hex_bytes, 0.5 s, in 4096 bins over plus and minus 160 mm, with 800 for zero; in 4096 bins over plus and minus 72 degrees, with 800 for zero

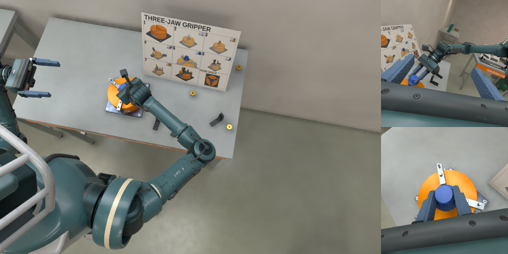R -296 939 432, -54 69 48, 67 1 74, 33. L -475 717 363, 100 7 -5, -5 -11 -99, 110. Base. Camera 1079, -1 97 26, 100 1 0

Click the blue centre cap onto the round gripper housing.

7FC7D38DD8138037EEFFF800800800800800800000800800800
